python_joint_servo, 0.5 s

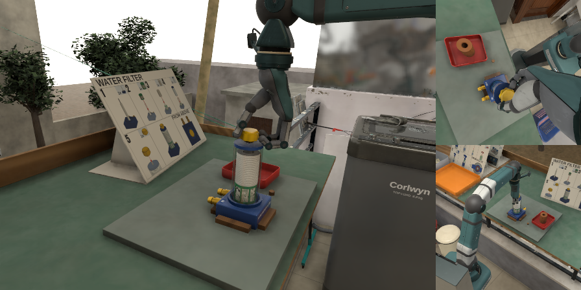R joints 4 16 78 86 158, 583 -37 187, 58 18 -80, -76 -24 -60, 25, tips 14 28 126, 23 66 96, 5 69 102. Torso joints 572. Base. Camera 477 495 351, 28 -90 -32, -95 -31 4
arm.servo_j([0.068, 0.281, 1.360, 1.496, 2.764])
arm.gripper.move(0.025)
arm.move_thumb(0.014, 0.028, 0.126)
arm.move_index(0.023, 0.066, 0.096)
arm.move_middle(0.005, 0.069, 0.102)
torso.move(0.572)
base.move(0.000, 0.000, 0.000)

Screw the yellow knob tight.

arm.servo_j([0.068, 0.282, 1.363, 1.495, 2.758])
arm.gripper.move(0.042)
arm.move_thumb(0.019, 0.009, 0.126)
arm.move_middle(0.005, 0.069, 0.101)
